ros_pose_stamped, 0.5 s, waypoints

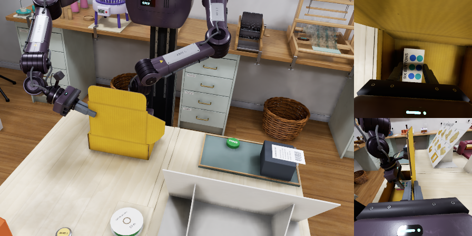R 601 -117 178, -3 93 -38, 100 3 0, 5. L 529 19 37, 26 0 -97, 0 -100 0, 52. Base. Camera 1446 263 804, -81 -8 -57, -15 99 8
right_pose: {position: {x: 0.6009, y: -0.1173, z: 0.1779}, orientation: {x: -0.577, y: -0.596, z: -0.389, w: 0.401}}
right_gripper: {position: 0.0052}
left_pose: {position: {x: 0.5294, y: 0.0188, z: 0.0368}, orientation: {x: -0.992, y: 0.002, z: -0.130, w: 0.001}}
left_gripper: {position: 0.0524}
base: {forward: 0.0000, left: 0.0000, turn_left: 0.000}

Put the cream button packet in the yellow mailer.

right_pose: {position: {x: 0.6009, y: -0.1175, z: 0.1782}, orientation: {x: -0.576, y: -0.596, z: -0.390, w: 0.402}}
right_gripper: {position: 0.0000}
left_pose: {position: {x: 0.5295, y: 0.0189, z: 0.0387}, orientation: {x: -0.992, y: 0.002, z: -0.130, w: 0.002}}
left_gripper: {position: 0.0744}
